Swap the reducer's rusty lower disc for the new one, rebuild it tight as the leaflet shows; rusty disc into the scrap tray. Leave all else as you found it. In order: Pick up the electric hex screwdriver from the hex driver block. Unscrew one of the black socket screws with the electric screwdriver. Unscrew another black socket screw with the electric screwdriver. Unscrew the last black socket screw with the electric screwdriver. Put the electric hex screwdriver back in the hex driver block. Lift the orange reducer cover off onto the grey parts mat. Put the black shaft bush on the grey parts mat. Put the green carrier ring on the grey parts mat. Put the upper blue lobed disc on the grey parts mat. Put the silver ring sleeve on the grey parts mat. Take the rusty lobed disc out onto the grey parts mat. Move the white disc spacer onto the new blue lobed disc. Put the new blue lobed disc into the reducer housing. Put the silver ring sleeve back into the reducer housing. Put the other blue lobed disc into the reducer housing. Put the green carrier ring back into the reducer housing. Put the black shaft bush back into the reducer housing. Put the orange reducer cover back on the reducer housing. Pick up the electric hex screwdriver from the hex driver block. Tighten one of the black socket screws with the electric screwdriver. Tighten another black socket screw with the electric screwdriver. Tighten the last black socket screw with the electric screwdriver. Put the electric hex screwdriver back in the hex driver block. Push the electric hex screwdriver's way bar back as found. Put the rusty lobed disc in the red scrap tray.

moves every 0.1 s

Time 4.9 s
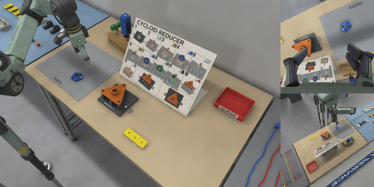C550 R438658438509599503456501590105e372634492

R509501557504526493492e461512511
R509501556503526492500e464514509
R509501558502527492493e466516508
R508500557501527492500e470515506
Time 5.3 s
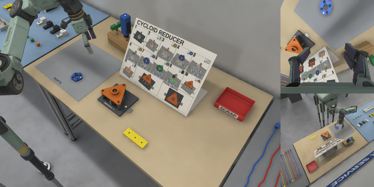C550 R442658461521598501492501600094e357639496

R509500558500527492493e477516505
R509501557500527492500e483514504
R509501556499527492496e490512503
R511500555498526493500e504514504
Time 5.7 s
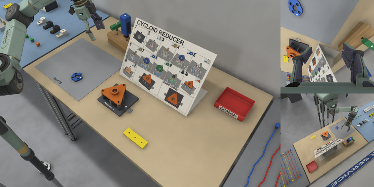C550 R445658482528595491527501596086e350646498

R514500555498526493500e514510503
R521501553497525493500e525502501
R527500550497523494500e539498498
R533500544498518496500e552495494
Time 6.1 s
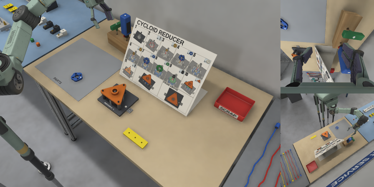C550 R451658505531592475560501580085e360648498

R538501539499513497500e560491489
R532500527500506498500
R524500517501502499500
R513499508
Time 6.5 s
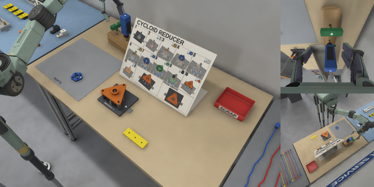C550 R465659520530590467572501569085e381644494

hold
hold
hold
hold
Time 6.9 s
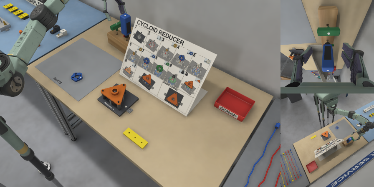C550 R466659520530590469572500569085e382644493

R501500500
R504502496500500500494
R511507489
R519512482500500500479
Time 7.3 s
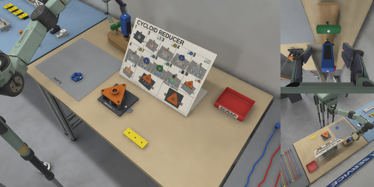C550 R470660517530590469572500569085e382645493

R525516476
R526515475e508508499
R523514477e509506499
R515509485e505504499
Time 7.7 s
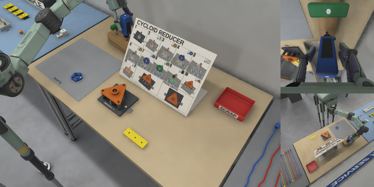C550 R479666508530590469572500569064e386648493

R507504493
hold
hold
R499500500500500500460
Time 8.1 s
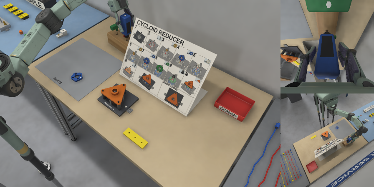C550 R480667507530590469572500569064e387649493

R499500500500500500460
R500500501500500500460
hold
hold
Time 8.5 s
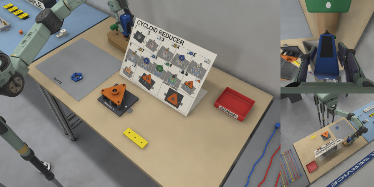C550 R480667507530590469572500569058e387649493

R500500499500500500460
R500500499500500500460
R500500500500500500460
R500501501500500500490
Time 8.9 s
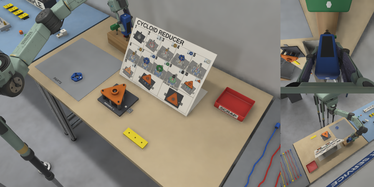C550 R480667507530590469572500569041e387649493

R500501501500500500490
R500501500500500500490
hold
hold
hold
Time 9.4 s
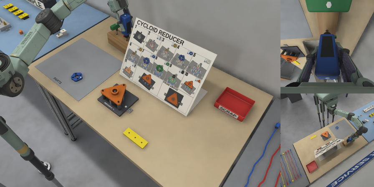C550 R480667507530590468572500569041e386649493

R500497501500495500500
R500494501500489500500
R500491502500481500500
R500489501501474500500
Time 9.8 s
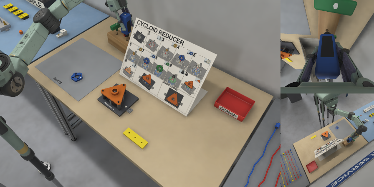C550 R480665508536590475557501582041e383649494

R500489501501470500500e475491504
R500489502500469499500e477488503
R499489502500469500500e481486500
R499490502500468500500e485485499
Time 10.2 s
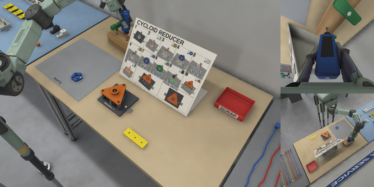C550 R480661508543590493516500599041e374645495

R499490501500469500500e489484497
R499491502500471500500e493483496
R499491501500477500500e497485495
R500490501500484500500e500488495
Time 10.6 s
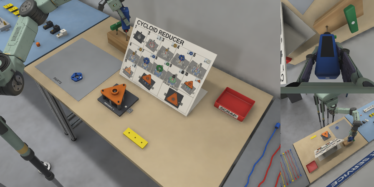C550 R480658509543590510478500598041e371638494

R500488500500492500500e502489495
R500483500e504492496
R500474500e510497496
R499465498e513494494
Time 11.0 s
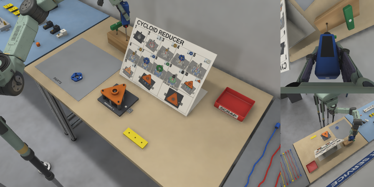C550 R480649509542590511474500597041e373635492

R493465488
R486469477
R479480465500502500500
R474489456500503500500e475493502
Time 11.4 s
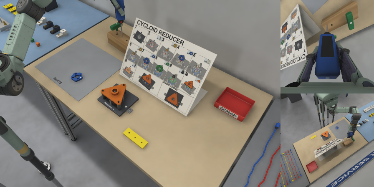C550 R475639500543590511475500597041e372631491

R472497453500504500500e473496503
R472499451500504500500e475497502
R473500449499505501500e480498501
R475500448499505501500e486497499
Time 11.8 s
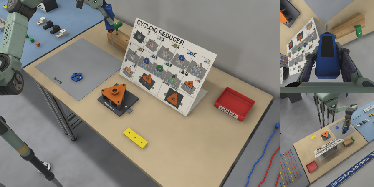C550 R463638478544590509481499598041e361629491

R480500447499505501500e492495498
R484500446500505501500e498493496
R490499444500505501500e511497498
R494499444499504500500e522501499
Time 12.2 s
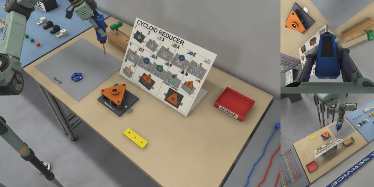C550 R457638455544590507488498599041e360627490

R497500442499505500500
R498500442500505500500
R499501442500504500500e533495490
R500503444499504500500e536497490
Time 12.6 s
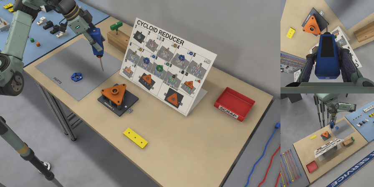C550 R456639432544590504493498600041e371625488

R500513448499504500500e537504492
R500521456500503500500e533507493
R500525471e523511498
R500520488e509508501
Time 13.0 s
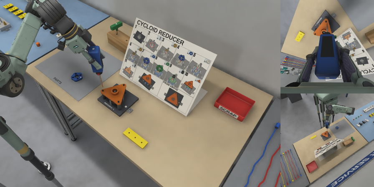C550 R456647416544590503496498600041e384627485

R499512497
hold
hold
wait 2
R499500500
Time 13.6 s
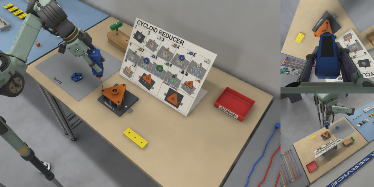C550 R456650416544590503497499600041e385629485

hold
R499502500
R500503500500499500500
R500503501500495501500
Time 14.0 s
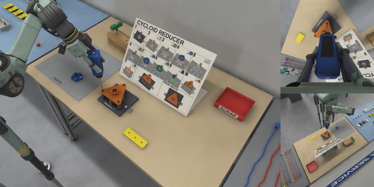C550 R456650416544590503496499600041e385629486

R501502501500490501500
R501502501500488501500
R500502501500489500500e505494494
R500503501500493500500
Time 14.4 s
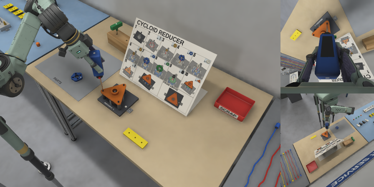C550 R456651416543590509482499598041e385626483

hold
hold
R500502500
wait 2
R501504500
R501506500
hold
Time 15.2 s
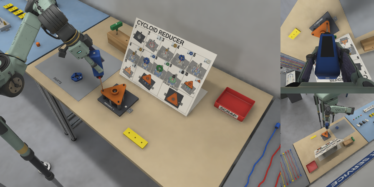C550 R456651416543590510479499598041e386626483

hold
hold
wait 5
R500503500
R500500500
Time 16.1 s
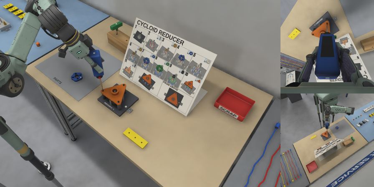C550 R456651416543590510479499598041e386626483

R499498500
R499497500
R499496500
R500494500500501500500
R500493499501509500500
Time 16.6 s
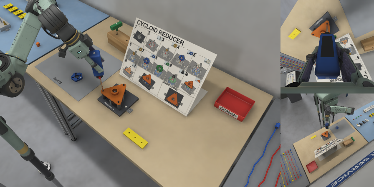C550 R456651416542590509480500598041e386626483

R499493499501517500500
R499498499500514500500
hold
R500499500500501500500
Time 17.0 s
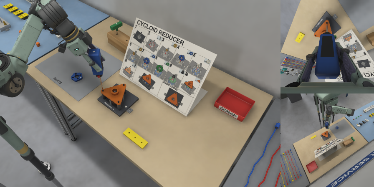C550 R456649416544590502496499600041e387630485

hold
hold
hold
R500501499
R500503499
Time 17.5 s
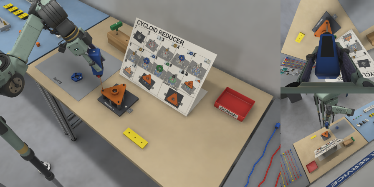C550 R456649416544590503496499600041e387630485

R500504500
R500504500500499500500
R500503500500495500500
R500502500500491500500
